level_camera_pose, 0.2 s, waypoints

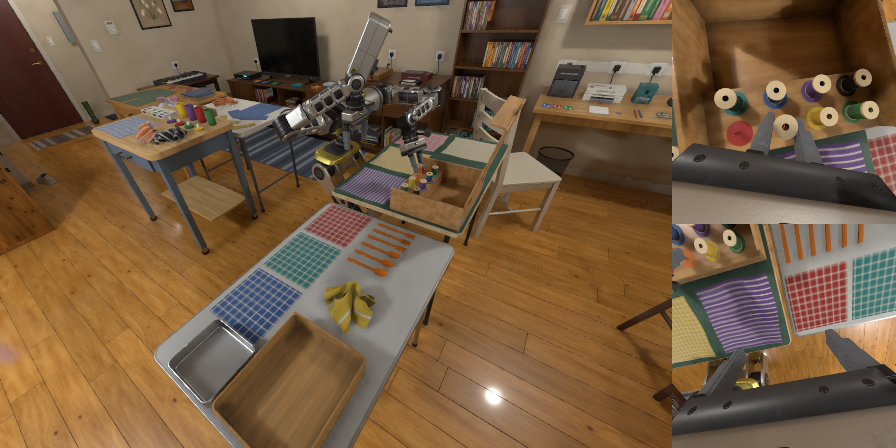R 48 445 1044, 0 100 0, -58 0 -81, 110. L 326 618 1105, 27 86 -42, -84 0 -54, 27. Base. Camera 728, -4 63 77, 100 7 0
R512611511500600500442500419110 L581655526527586458416500446027 B500500500

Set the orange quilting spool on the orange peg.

L581656526527586458416500446000
